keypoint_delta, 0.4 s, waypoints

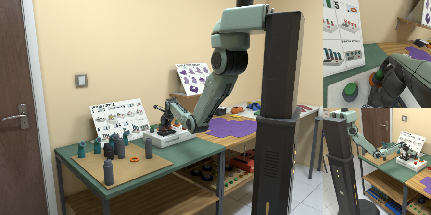R -14 515 1662, -33 94 3, 18 3 98, 28, tips 23 23 130, 23 87 130, 8 54 76, -13 52 67. Base. Camera 584, 0 21 98, 100 2 0

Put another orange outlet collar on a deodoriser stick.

R500495500499499495501500504t499499501i500501500m500500500r500500500 B500500500
